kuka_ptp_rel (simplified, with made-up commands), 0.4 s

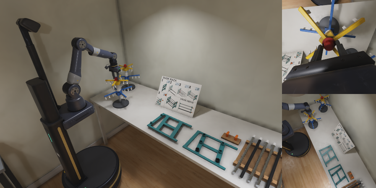R joints 5 32 85 0 63 169, 515 -38 306, 0 0 -100, -11 99 0, 46. Torso joints 567. Base. Camera -517 -1253 960, 66 58 -48, 62 -78 -10

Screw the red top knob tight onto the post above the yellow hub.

PTP_REL {A1 -0.01, A2 -1.73, A3 -1.43, A4 -0.05, A5 3.17, A6 -0.02}
GRIP(59.6)
